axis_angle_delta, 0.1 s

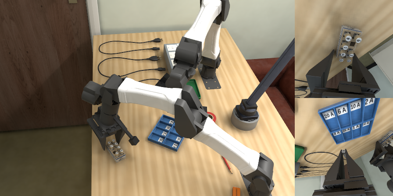R 297 -23 79, 42 -17 -89, 58 81 12, 9. L 519 68 18, 19 -5 -98, 86 48 15, 56. Camera 484 747 869, -10 -73 -68, -99 12 1

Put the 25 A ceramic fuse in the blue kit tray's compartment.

right rotation: -0.79 0.61 0.01 0.1; gripper: 0.6
left position: -0.1 0.0 1.1; rotation: -0.96 -0.27 -0.03 1.2
